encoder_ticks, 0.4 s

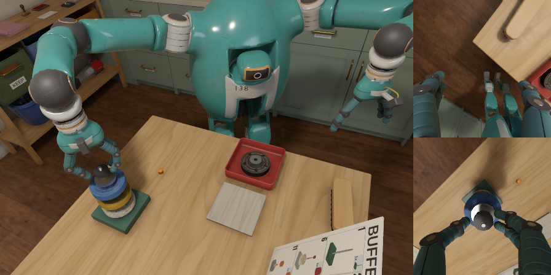R joints 99 92 -85 80 -74 95 84, 450 -497 187, 0 0 -100, -26 96 1, 42, tips 0 -30 146, 12 29 147, -12 29 147. L joints 89 64 -61 104 -82 99 -29, 445 198 151, 0 0 -100, 0 -100 0, 126, tips 0 75 145, 12 -74 147, -12 -74 147. Torso joints 483. Base. Camera 919 -295 690, -70 10 -71, 21 97 -8
3177,3094,1086,2962,1211,3124,3007,42,0,-30,146,12,29,147,-12,29,147,3060,2774,1358,3237,1120,3173,1719,126,0,75,145,12,-74,147,-12,-74,147,483,0,0,2048

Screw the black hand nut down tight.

3152,3091,1121,2961,1201,3131,2417,42,0,-31,145,12,29,147,-12,28,147,3060,2774,1358,3237,1120,3173,1719,126,0,75,145,12,-74,147,-12,-74,147,483,0,0,2048
